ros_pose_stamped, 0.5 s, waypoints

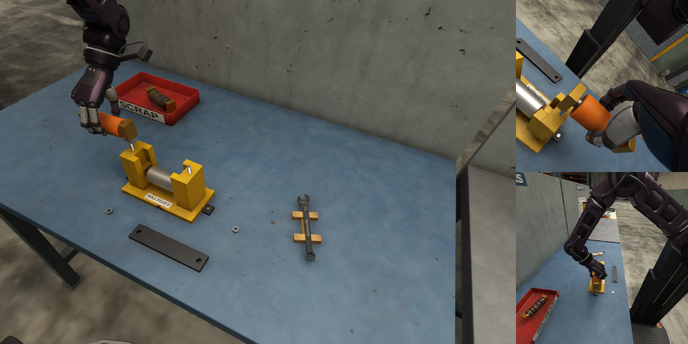R 87 -491 169, 0 0 -100, -12 99 0, 34, tips 13 15 104, 19 61 105, 5 61 105, -8 35 47, -18 35 42. Base. Camera -414 -178 573, 29 -63 -72, -88 -46 5
pose: {position: {x: 0.0868, y: -0.4909, z: 0.1685}, orientation: {x: 0.062, y: -0.998, z: 0.002, w: 0.001}}
gripper: {position: 0.0335}
thumb: {thumb_x: 0.0126, thumb_y: 0.0149, thumb_z: 0.1043}
index: {index_x: 0.0193, index_y: 0.0612, index_z: 0.1052}
middle: {middle_x: 0.0046, middle_y: 0.0610, middle_z: 0.1051}
ring: {ring_x: -0.0081, ring_y: 0.0354, ring_z: 0.0470}
little: {little_x: -0.0184, little_y: 0.0352, little_z: 0.0423}
base: {forward: 0.0000, left: 0.0000, turn_left: 0.000}

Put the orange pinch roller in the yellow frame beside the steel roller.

pose: {position: {x: 0.0782, y: -0.4918, z: 0.1715}, orientation: {x: 0.062, y: -0.998, z: 0.002, w: -0.003}}
gripper: {position: 0.0190}
thumb: {thumb_x: 0.0125, thumb_y: 0.0379, thumb_z: 0.0993}
index: {index_x: 0.0183, index_y: 0.0495, index_z: 0.1023}
middle: {middle_x: 0.0045, middle_y: 0.0485, middle_z: 0.1006}
ring: {ring_x: -0.0091, ring_y: 0.0364, ring_z: 0.0470}
little: {little_x: -0.0182, little_y: 0.0352, little_z: 0.0423}
base: {forward: -0.0707, left: -0.0029, turn_left: -0.088}
